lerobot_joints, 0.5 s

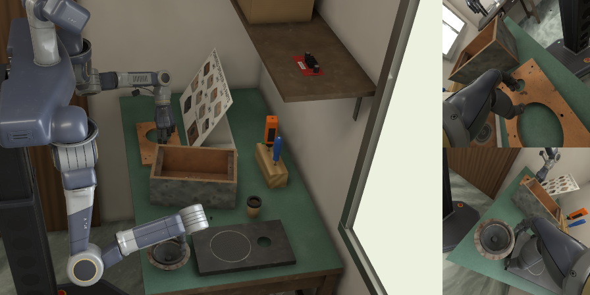R joints 82 30 -81 100 67 -97 -77, 357 -209 135, 0 0 -100, 2 100 0, 69, tips 15 5 125, 24 89 126, 7 89 126, -10 40 66, -21 39 60. L joints 76 49 -77 53 83 -91 -117, 380 412 47, 0 0 -100, 1 100 0, 38, tips 15 -23 124, 23 -75 125, 6 -77 125, -10 -40 60, -21 -40 54. Torso joints 701. Base. Camera 156 -1340 1415, 20 76 -62, 97 -22 6
{"right_j1.pos": 81.8, "right_j2.pos": 29.8, "right_j3.pos": -80.6, "right_j4.pos": 99.5, "right_j5.pos": 67.2, "right_j6.pos": -96.8, "right_j7.pos": -77.4, "right_grip.pos": 72, "right_thumb_x.pos": 15.2, "right_thumb_y.pos": 4.8, "right_thumb_z.pos": 124.7, "right_index_x.pos": 23.9, "right_index_y.pos": 88.6, "right_index_z.pos": 125.6, "right_middle_x.pos": 6.7, "right_middle_y.pos": 88.5, "right_middle_z.pos": 125.6, "right_ring_x.pos": -9.9, "right_ring_y.pos": 40.2, "right_ring_z.pos": 66.3, "right_little_x.pos": -20.8, "right_little_y.pos": 39.2, "right_little_z.pos": 59.6, "left_j1.pos": 75.7, "left_j2.pos": 48.6, "left_j3.pos": -76.7, "left_j4.pos": 53.2, "left_j5.pos": 82.9, "left_j6.pos": -90.7, "left_j7.pos": -116.8, "left_grip.pos": 40, "left_thumb_x.pos": 15.4, "left_thumb_y.pos": -22.7, "left_thumb_z.pos": 123.8, "left_index_x.pos": 23.3, "left_index_y.pos": -74.8, "left_index_z.pos": 125.3, "left_middle_x.pos": 6.1, "left_middle_y.pos": -76.8, "left_middle_z.pos": 124.8, "left_ring_x.pos": -9.8, "left_ring_y.pos": -40.2, "left_ring_z.pos": 59.6, "left_little_x.pos": -21.1, "left_little_y.pos": -39.6, "left_little_z.pos": 54.0, "t1.pos": 700.8, "forward.pos": 0.0, "left.pos": 0.0, "turn_left.pos": 0.0}

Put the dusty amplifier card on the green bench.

{"right_j1.pos": 62.5, "right_j2.pos": 32.2, "right_j3.pos": -75.9, "right_j4.pos": 103.6, "right_j5.pos": 65.4, "right_j6.pos": -89.9, "right_j7.pos": -57.2, "right_grip.pos": 72, "right_thumb_x.pos": 15.2, "right_thumb_y.pos": 4.4, "right_thumb_z.pos": 124.6, "right_index_x.pos": 23.9, "right_index_y.pos": 88.8, "right_index_z.pos": 125.6, "right_middle_x.pos": 6.8, "right_middle_y.pos": 88.8, "right_middle_z.pos": 125.6, "right_ring_x.pos": -10.0, "right_ring_y.pos": 40.2, "right_ring_z.pos": 66.5, "right_little_x.pos": -20.9, "right_little_y.pos": 39.3, "right_little_z.pos": 58.9, "left_j1.pos": 71.8, "left_j2.pos": 57.1, "left_j3.pos": -73.1, "left_j4.pos": 50.4, "left_j5.pos": 88.1, "left_j6.pos": -96.5, "left_j7.pos": -114.9, "left_grip.pos": 56, "left_thumb_x.pos": 15.3, "left_thumb_y.pos": -12.7, "left_thumb_z.pos": 124.3, "left_index_x.pos": 23.8, "left_index_y.pos": -80.8, "left_index_z.pos": 125.6, "left_middle_x.pos": 6.4, "left_middle_y.pos": -81.1, "left_middle_z.pos": 125.3, "left_ring_x.pos": -9.8, "left_ring_y.pos": -39.9, "left_ring_z.pos": 65.9, "left_little_x.pos": -21.1, "left_little_y.pos": -38.6, "left_little_z.pos": 60.0, "t1.pos": 700.8, "forward.pos": 0.1, "left.pos": 0.0, "turn_left.pos": 0.0}
